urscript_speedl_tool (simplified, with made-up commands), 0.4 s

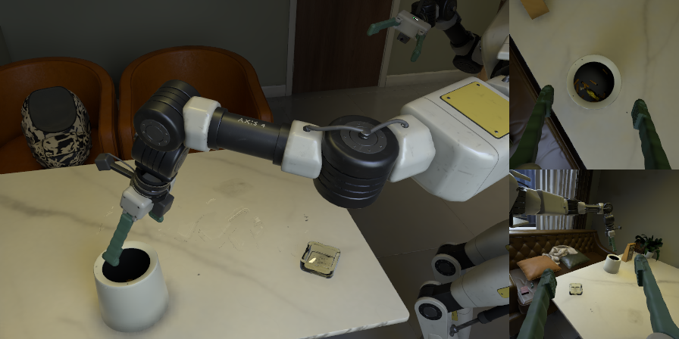R 380 399 1188, -57 7 -82, -78 -34 52, 124. L -237 610 650, -35 92 17, 45 1 89, 124. Camera 1608, 0 57 82, 100 0 0

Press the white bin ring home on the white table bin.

right: speedl(in_tool([0.000, 0.000, 0.001, 0.00, 0.00, 0.00]), a=5)
right: rq_move(0)
left: speedl(in_tool([-0.017, -0.002, -0.041, 0.00, 0.00, 0.00]), a=5)
left: rq_move(0)
